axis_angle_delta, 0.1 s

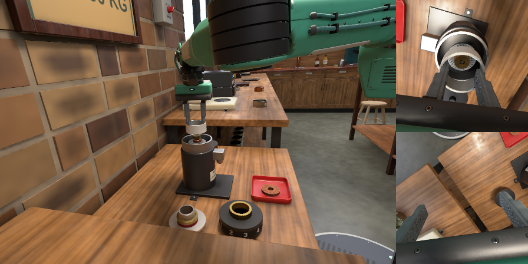R 424 19 467, 0 0 -100, 0 100 0, 110. L 547 374 240, 1 0 -100, 89 46 1, 39. Camera 119 901 429, 59 -74 -32, -79 -61 -6

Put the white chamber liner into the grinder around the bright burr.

right position: 0.0 0.0 0.0; rotation: 0.58 -0.81 -0.05 0.1
left position: -0.1 0.0 -0.3; rotation: -0.98 -0.02 -0.18 0.2; gripper: 4.2
